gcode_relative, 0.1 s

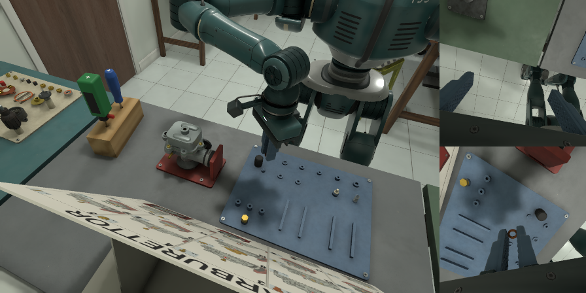R 454 -157 124, 1 0 -100, -74 -67 0, 13. L 331 366 307, 0 0 -100, 0 -100 0, 110. Base. Camera 861 -113 563, -63 -25 -73, -37 93 0

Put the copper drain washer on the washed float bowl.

T1 G91 G1 X0.2 Y-19.1 Z8.4 A0.2 B-0.1 C-4.0 S9.4
